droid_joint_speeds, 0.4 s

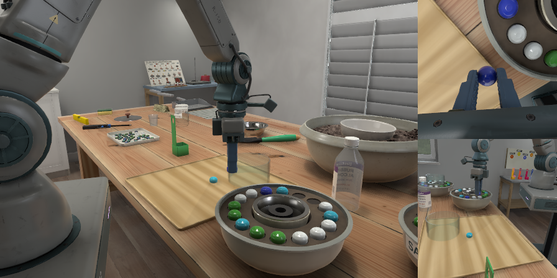R joints -24 28 5 116 -4 36 47, 453 212 139, 0 0 -100, -26 -97 0, 23. Torso joints 437. Camera 235 -447 398, 23 94 -27, 97 -25 -2

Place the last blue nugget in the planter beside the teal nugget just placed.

[0.27, 0.16, -0.16, -0.46, 0.15, 0.28, 0.03, 1.00, 0.000]
